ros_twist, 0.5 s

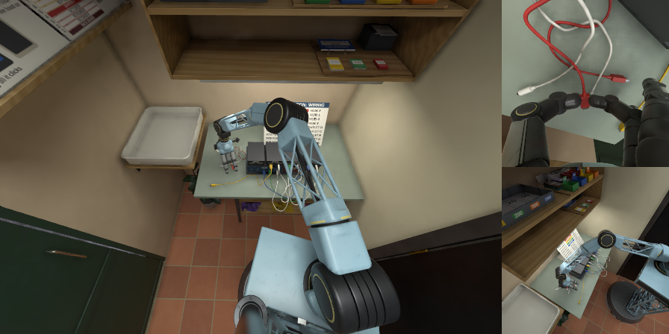R 624 583 42, -14 3 -99, -71 -70 7, 10, tips 0 -19 158, 30 106 171, 0 15 159, -30 95 176. Base. Camera 8 223 999, 53 16 -83, 28 -96 0

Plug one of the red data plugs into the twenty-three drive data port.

twist: {linear: {x: 0.000, y: 0.000, z: 0.001}, angular: {x: 0.00, y: -0.01, z: 0.00}}
gripper: {position: 0.000}
thumb: {thumb_x: 0.000, thumb_y: 0.000, thumb_z: 0.000}
index: {index_x: 0.000, index_y: 0.030, index_z: -0.021}
middle: {middle_x: 0.000, middle_y: 0.000, middle_z: 0.000}
ring: {ring_x: 0.000, ring_y: 0.028, ring_z: -0.015}
cmd_vel: {linear: {x: 0.000, y: 0.000}, angular: {z: 0.000}}
